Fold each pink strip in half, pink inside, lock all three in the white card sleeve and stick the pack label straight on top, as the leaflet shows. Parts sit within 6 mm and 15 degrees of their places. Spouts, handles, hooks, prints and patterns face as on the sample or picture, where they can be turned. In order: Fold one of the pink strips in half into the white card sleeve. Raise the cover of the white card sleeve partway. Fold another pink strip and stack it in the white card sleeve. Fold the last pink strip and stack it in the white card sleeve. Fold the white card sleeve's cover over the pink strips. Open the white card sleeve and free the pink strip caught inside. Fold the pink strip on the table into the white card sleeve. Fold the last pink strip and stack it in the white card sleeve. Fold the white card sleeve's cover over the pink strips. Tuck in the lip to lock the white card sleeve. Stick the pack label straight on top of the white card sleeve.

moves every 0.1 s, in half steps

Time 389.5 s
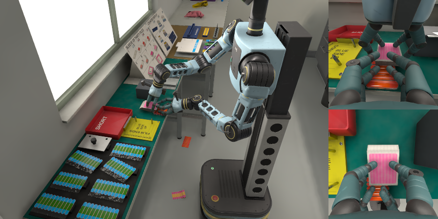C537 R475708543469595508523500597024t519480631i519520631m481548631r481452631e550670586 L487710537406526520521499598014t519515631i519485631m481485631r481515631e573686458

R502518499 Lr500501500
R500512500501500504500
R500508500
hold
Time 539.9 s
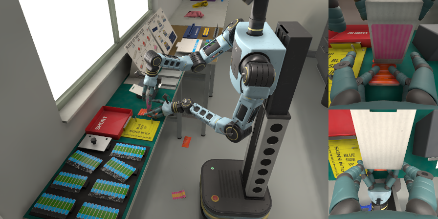C537 R474689535487599504528500596062t520461632i519539631m481558632r481439632e539661574 L475711532409530528530500595112t519566631i519434631m481484631r481520630e574686458

Rr500498500
Rm500501500
Ri500495500m500501500
Ri500494500r500498500
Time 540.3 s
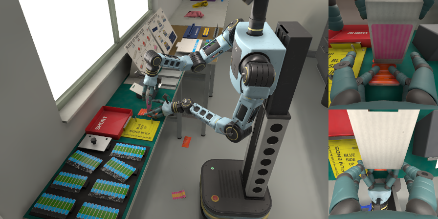C537 R474688535487599504528500596062t520460632i519539631m481559632r481437632e539661574 L475711532409530528530500595112t519566631i519434631m481484631r481520630e574686458

hold
R497502503
R488508505
R479514506
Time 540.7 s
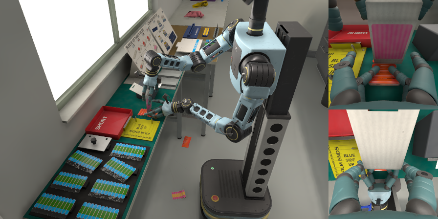C537 R473689535487599504528500596062t520460632i519538631m481560632r481435632e539661574 L475711532409530528530500595112t519566631i519434631m481484631r481520630e574686458

R472516508
R468516509
R465512510
R465512510
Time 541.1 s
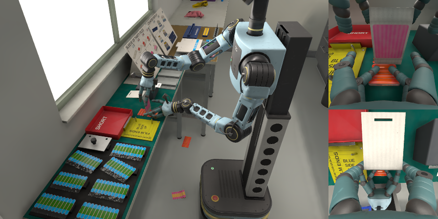C537 R468691537487599504528500596061t520461632i519538631m481560632r481435632e537659573 L474711532409530528530500595112t519566631i519434631m481484631r481520630e573686459

R465512510i500498500m500502500r500499500
R467514511i500497500
R468516509t499502500
R468520509t499502499m500502499r500499499
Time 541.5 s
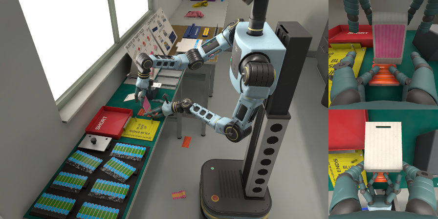C537 R463693538487599504528500596062t520461632i519539631m481562632r481434632e535655572 L474711532409530528530500595112t519566631i519434631m481484631r481520630e573686459

R470522510i500495500m500502500
R472522510i500494500
R474520509
R479518508
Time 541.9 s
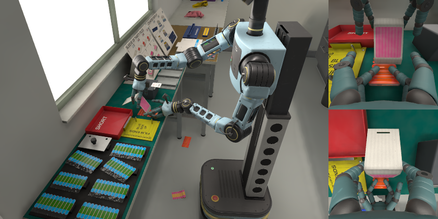C537 R458697540487599504528500596061t519462631i519539631m481564632r481433631e533652570 L474711532409530528530500595112t519566631i519434631m481484631r481520631e573686459

hold
hold
hold
hold
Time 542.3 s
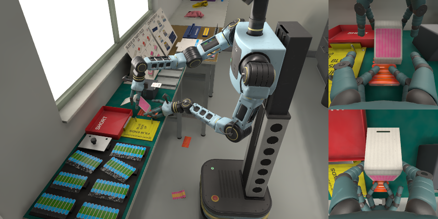C537 R456698540487599504528500596061t519461631i519539631m481564632r481433631e533651570 L474711532409530528530500595112t519566631i519434631m481484631r481520631e573686459

hold
Rt500490500i500506500m500502499r500501501
Rt500494500i500503500
Rt500494500i500503500
Rt500497501i500502501r500501500
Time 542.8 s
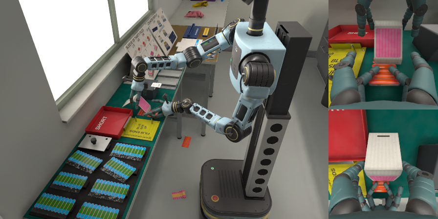C537 R456698540486599504528500596070t519455632i519542632m481565631r481433631e533651570 L474711532409530528530500595112t519566631i519434631m481484631r481520631e573686459

Rt500498501i500501501m500501500r500500499
Rt500498501
Rt500497500i500502500
Rt500496500i500503500
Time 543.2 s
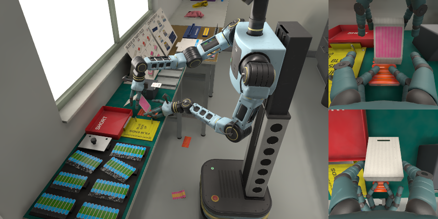C537 R456698540486599504528500596075t519452633i519543632m481566631r481434631e533651570 L474711532409530528530500595112t519566631i519434631m481484631r481520631e573686459

Rt500496500i500504500
Rt500496500r500500501
Rt500497500i500503500
Rt500497500i500503500
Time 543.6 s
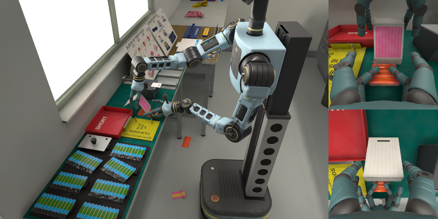C537 R456698540486599504528500596083t519447633i519546632m481566631r481433631e533651570 L474711532409530528530500595112t519566631i519434631m481484631r481520631e573686459

Rt500497500
Rt500497500i500502500
Rt500497500i500502500 L501510502
Rt500497500i500502500r500500499 L502506501
Rt500497500 L502500501
Rt500496500i500502500 L502496501
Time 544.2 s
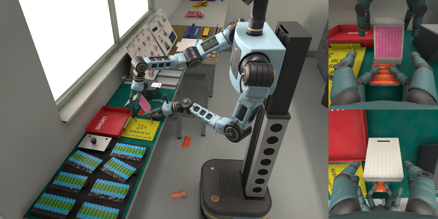C537 R456699540486599504528500596091t519442633i519550632m481566631r481434631e533651570 L474711532409530528530500595112t519566631i519434631m481484631r481520631e574686458

Rt499496499 L501494502m500496501r500497501
Rt499496499i500502500 L497492503m500493501r500493500
Rt500496499 L495492503m500491501r500488499
Ri500502500r500500501 L491494501m500496500r500494499
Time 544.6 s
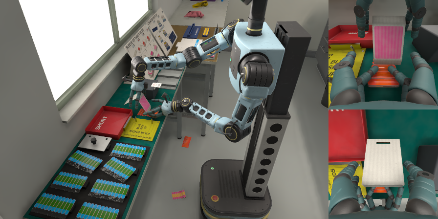C537 R456699541486599504528500596098t518437632i519551633m481566631r481434631e533652570 L474710532409531528530500595112t519566631i519434631m481480631r481517631e573686459

Rt500497500 L491498501m500501500r500500499
Rt500498500 L493502502r500504500
Ri500502500 L496506501m500504500
L498508499m500502500
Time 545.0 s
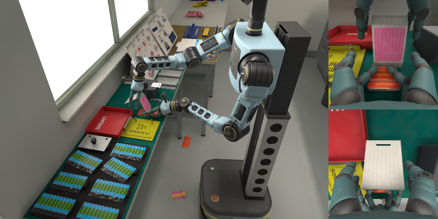C537 R456699541487599504528500596102t519434631i519552633m481566631r481434631e533652570 L472710533409531528530500595112t519566631i519434631m481480631r481516631e572686459

L500508500m500502500
Ri500502500 L500512500m500503499r500501500
Rr500499499 L500512500r500502501
L502514501m500504499
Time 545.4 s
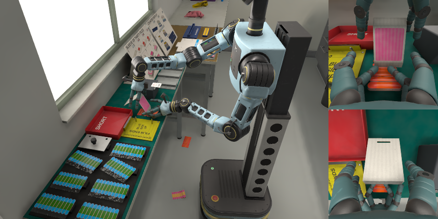C537 R456698541486599504528500596105t519434631i519555633m481566631r481434631e533651570 L472710533409530528530500595112t519566631i519434631m481481631r481518631e572686460

Ri500502500 L502516501r500503501e505502506
Rr500501500 Lm500505499e506502506
Lr500504501
Ri500502500 Lr500505501
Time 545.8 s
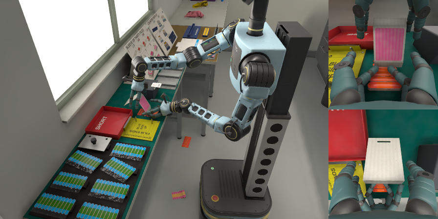C537 R456698540486599504528500596107t519434631i519556633m481566631r481433631e533651570 L472710532409529528530500595112t519566631i519434631m481482631r481518631e573686460

hold
Ri500502500
Ri500504500
R508502500i500504499
R517504499i500504499
R525506499500502500500i500505499
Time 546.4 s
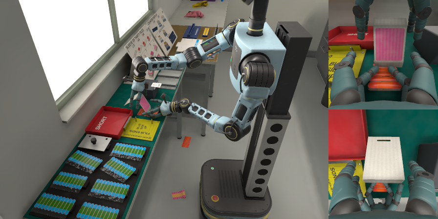C537 R457699540486599504528500596112t519434631i519562632m481566631r481434631e534653570 L472711532409529528530500595112t519566631i519434631m481482631r481518631e573686460

R530504499
R532504497
R532506499501502498500
R530504499
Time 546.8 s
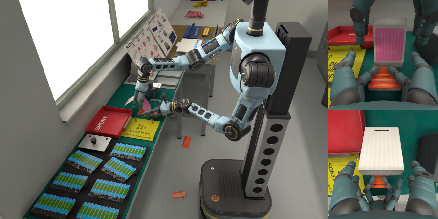C537 R462699540486599504529500596112t519434631i519566631m481566631r481434631e537658572 L472711532409529528530500596112t519566631i519434631m481482631r481518631e573686460

R525504499
R517504499
hold
hold
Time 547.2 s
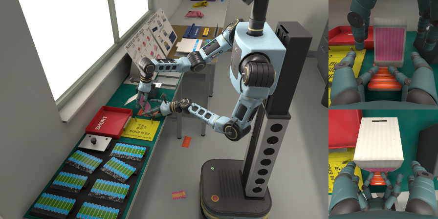C537 R466700539487599504530500595112t519434631i519566631m481566631r481434631e539660573 L472711532409529528530500596112t519566631i519434631m481482631r481518631e573686460

hold
Rm500506497r500500499
Rm500512494r500506502
Rm500512494r500513504
Rr500513504
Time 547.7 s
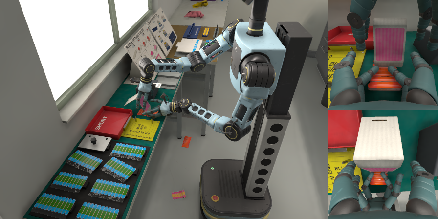C537 R466700539487599504530500596112t519434631i519566631m481573628r481436631e539660573 L472711532409529528530500596112t519566631i519434631m481482631r481518631e573686460

Rr500513503
Rr500513503
Rr500513502
Rr500513502
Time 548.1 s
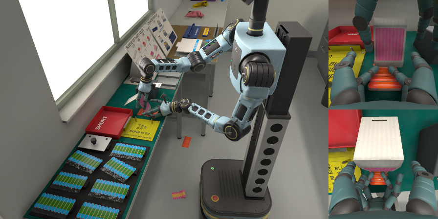C537 R466700539487599504530500596112t519434631i519566631m481578625r481453636e539660573 L472711532409529528530500596112t519566631i519434631m481482631r481518631e573686460

R499500502r500512501
Rr500510500
hold
Rr500505499
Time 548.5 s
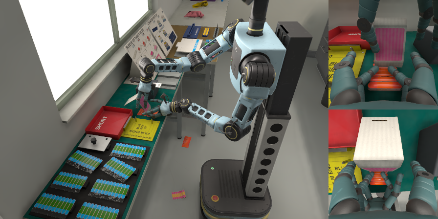C537 R466700539487599504530500596112t519434631i519566631m481578625r481465637e539660573 L472711532409529528530500596112t519566631i519434631m481482631r481518631e573686460

Rr500505499
Rr500505499
Rr500505499
Rr500504499
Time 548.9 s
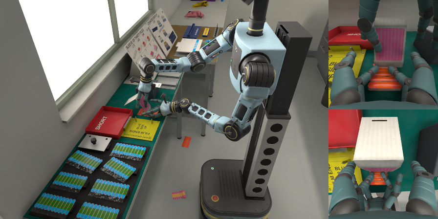C537 R466700539487599504530500596112t519434631i519566631m481578625r481470636e538660573 L472711532409529528530500596112t519566631i519434631m481482631r481518631e573686460

Rr500504499
Rr500503499
Rr500503499
Rr500503499
Rr500503499
Rr500503499
Rr500503498
hold
Rr500503498
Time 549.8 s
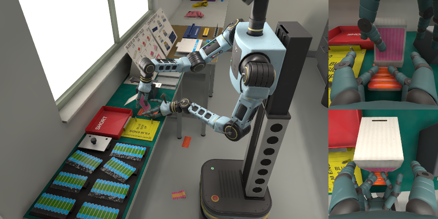C537 R466700539487599504530500596112t519434631i519566631m481578625r481479632e538660573 L472711532409529528530500596112t519566631i519434631m481482631r481518631e573686460

hold
hold
R502510501
R506522500e504506507
R508530500
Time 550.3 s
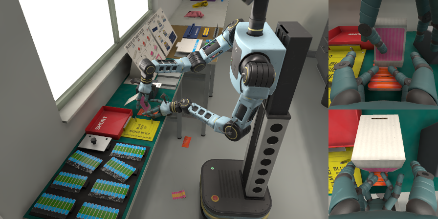C537 R466702539487599504530500596112t519434631i519566631m481578625r481480631e539660574 L472711532409529528530500595112t519566631i519434631m481482631r481518631e573686460

R508532500
R508530500
R506526500
R506522500
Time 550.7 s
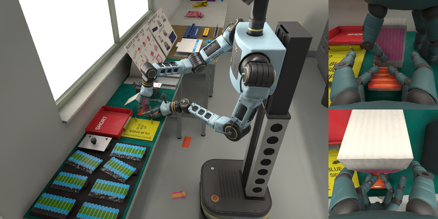C537 R468707539487599504530500596112t519434631i519566631m481578625r481480631e540662574 L472711532409529528530500596112t519566631i519434631m481482631r481518631e573686460

R504520499
R502518501
R500516500
R499514502
